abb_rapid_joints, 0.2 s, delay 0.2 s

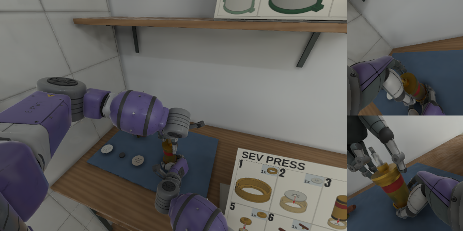R joints 50 -11 -88 66 -28 -60 154, 439 272 27, 39 73 -56, 88 -47 0, 40, tips 15 10 124, 15 84 125, 7 45 62, -10 43 55. L joints 94 56 -101 117 45 -95 123, 443 279 126, 1 -1 -100, -54 -84 0, 74, tips 15 -2 125, 24 -91 125, 6 -92 126, -10 -41 66. Torso joints 512. Base. Camera 108 47 572, 68 43 -59, 54 -84 0
T_ROB_R: MoveAbsJ [50.1,-11.2,-88.4,65.9,-28.5,-60.2,153.7], vmax, fine, tool0;
T_ROB_R: g_MoveTo 39.9;
T_ROB_R: Set_thumb [15.1,9.6,124.4];
T_ROB_R: Set_index [15.1,83.9,125.5];
T_ROB_R: Set_middle [6.5,45.2,62.4];
T_ROB_R: Set_ring [-10.0,42.9,55.4];
T_ROB_L: MoveAbsJ [94.4,56.3,-100.9,117.1,44.9,-95.1,123.2], vmax, fine, tool0;
T_ROB_L: g_MoveTo 74.4;
T_ROB_L: Set_thumb [15.3,-2.0,124.5];
T_ROB_L: Set_index [24.0,-91.4,125.4];
T_ROB_L: Set_middle [6.5,-91.6,125.6];
T_ROB_L: Set_ring [-9.8,-40.6,65.5];
Set_torso [511.9];
Set_base [0.0,0.0,0.0];

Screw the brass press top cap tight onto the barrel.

T_ROB_R: MoveAbsJ [49.9,-11.4,-88.5,65.1,-28.6,-59.8,154.1], vmax, fine, tool0;
T_ROB_R: g_MoveTo 25.0;
T_ROB_R: Set_thumb [15.7,37.7,119.4];
T_ROB_R: Set_index [17.2,58.0,121.5];
T_ROB_R: Set_middle [6.5,44.4,62.9];
T_ROB_R: Set_ring [-10.0,43.0,55.4];
T_ROB_L: MoveAbsJ [92.5,44.3,-96.1,98.5,64.8,-111.2,154.6], vmax, fine, tool0;
T_ROB_L: g_MoveTo 74.1;
T_ROB_L: Set_thumb [15.4,-2.3,124.6];
T_ROB_L: Set_middle [6.5,-91.8,125.6];
T_ROB_L: Set_ring [-9.9,-40.9,65.4];
Set_torso [513.3];
